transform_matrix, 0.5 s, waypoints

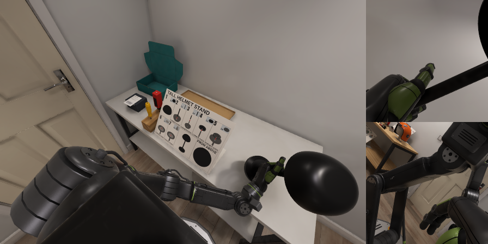R 147 -375 144, -18 33 -93, -42 83 37, 29, tips 15 25 124, 24 69 126, 7 69 125, -10 40 66, -21 39 59. L 489 -156 187, 56 -81 17, -70 -58 -42, 0, tips 65 -96 79, 22 -45 73, 5 -45 69, -12 -42 63, -29 -47 62. Base. Head 37 46. Camera 87 44 673, 55 42 -72, 60 -80 0
right matrix: -0.891 -0.418 -0.176 0.147 -0.453 0.828 0.330 -0.375 0.007 0.374 -0.927 0.144; gripper: 0.029; thumb: 0.015 0.025 0.124; index: 0.024 0.069 0.126; middle: 0.007 0.069 0.125; ring: -0.010 0.040 0.066; little: -0.021 0.039 0.059
left matrix: -0.436 -0.701 0.564 0.489 -0.118 -0.577 -0.808 -0.156 0.892 -0.419 0.169 0.187; gripper: 0.000; thumb: 0.065 -0.096 0.079; index: 0.022 -0.045 0.073; middle: 0.005 -0.045 0.069; ring: -0.012 -0.042 0.063; little: -0.029 -0.047 0.062
base: 0.000 0.000 0.000
head: 0.644 0.810

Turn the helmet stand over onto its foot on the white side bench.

right matrix: -0.891 -0.418 -0.175 0.146 -0.453 0.828 0.330 -0.375 0.007 0.374 -0.927 0.144
left matrix: -0.147 -0.793 0.592 0.501 0.101 -0.607 -0.788 -0.150 0.984 -0.056 0.169 0.165; thumb: 0.064 -0.096 0.079; index: 0.022 -0.046 0.069; middle: 0.005 -0.047 0.066; ring: -0.012 -0.044 0.060; little: -0.029 -0.047 0.061
